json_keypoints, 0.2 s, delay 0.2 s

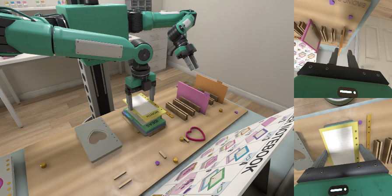R 564 -51 84, 0 -1 -100, 1 100 -1, 96. L 526 320 133, 71 1 -70, -2 100 0, 28. Base. Camera 996 -348 449, -67 50 -55, 60 80 0
{"right": {"points": [564.1, -49.9, 204.2, 563.5, -108.5, 84.5, 564.9, 7.5, 83.9]}, "left": {"points": [439.8, 317.9, 217.0, 525.1, 343.7, 133.0, 526.1, 295.4, 133.1]}, "base": [0.0, 0.0, 0.000]}

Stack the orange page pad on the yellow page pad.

{"right": {"points": [563.2, -51.1, 197.9, 563.8, -103.6, 77.7, 565.0, 2.6, 78.2]}, "left": {"points": [455.3, 313.4, 204.6, 540.5, 339.3, 120.7, 541.5, 291.0, 120.6]}, "base": [-0.1, -0.1, 0.000]}
